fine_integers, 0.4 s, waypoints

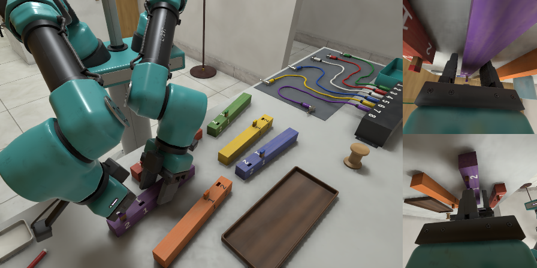R 808 -231 73, -13 42 -90, -95 -31 -1, 0. L 778 -158 27, 16 -46 -87, 95 31 1, 47. Camera 1138 -262 489, -66 39 -64, 50 86 1
80815,-23081,7292,-22855,16552,5224,0,77779,-15844,2747,15872,21829,-4037,4666

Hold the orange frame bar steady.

81912,-21323,8654,-22905,16188,4708,4203,78646,-13975,7177,15728,21961,-4007,2166
